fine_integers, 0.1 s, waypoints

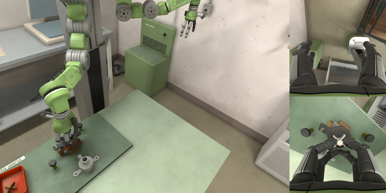R 308 -535 91, -1 -1 -100, -39 92 -1, 6, tips 18 -7 143, 18 16 147, -18 7 144, -18 -3 143. L 417 474 288, 0 0 -100, 0 -100 0, 126, tips 18 74 147, 18 -74 147, -18 -74 147, -18 74 147. Base. Camera 775 -781 745, -35 67 -65, 85 52 8
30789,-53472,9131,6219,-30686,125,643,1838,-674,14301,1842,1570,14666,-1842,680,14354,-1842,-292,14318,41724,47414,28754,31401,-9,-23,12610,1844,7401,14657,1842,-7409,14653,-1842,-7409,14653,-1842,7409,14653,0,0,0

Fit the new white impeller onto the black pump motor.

30765,-53075,8886,6205,-30762,38,870,1838,-774,14301,1842,1670,14666,-1842,780,14354,-1842,-392,14318,41728,47323,28643,31404,-9,-20,12610,1844,7401,14657,1842,-7409,14653,-1842,-7409,14653,-1842,7409,14653,-8,35,-7
